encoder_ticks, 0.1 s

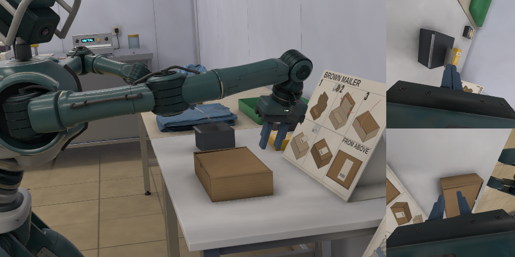R joints 96 17 -90 29 -67 103 -84, 603 -194 947, -21 32 -93, -97 -18 16, 30. L joints 115 74 -118 132 -141 67 -12, 497 317 962, 80 14 -58, 58 4 81, 0. Torso joints 307. Base. Camera 213 -1439 1302, 16 96 -23, 98 -17 -7
3136,2245,1019,2380,1283,3219,1094,30,3360,2890,709,3546,440,2805,1908,0,307,0,0,2048

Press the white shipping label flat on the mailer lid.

3145,2246,1009,2406,1256,3228,963,30,3351,2767,738,3553,457,2880,2001,0,306,0,0,2048
